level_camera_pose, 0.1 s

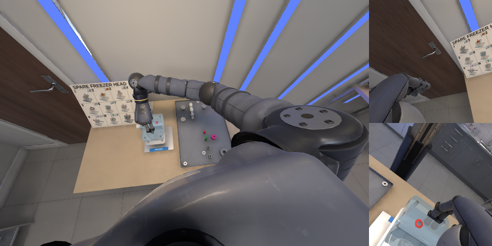R -172 574 291, 0 100 0, 10 0 -99, 36, tips 16 22 124, 24 72 125, 7 72 125, -10 43 56, -22 42 51. L -568 256 39, 0 100 0, 48 0 -88, 96, tips 15 12 123, 21 -106 124, 4 -106 125, -13 -107 122, -28 -104 102. Base. Head -29 62. Camera 792, 0 89 46, 100 0 0
R457643323500600500510500401036t500500500i500500500m500500500r500500500l500500500 L358564260500600500548500412096t500500500i500500500m500500500r500500500l500500500 B500500500 E500500

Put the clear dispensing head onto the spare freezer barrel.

R457643323499600500511501401021t505541484i497478493m498480492r500499501l501500500
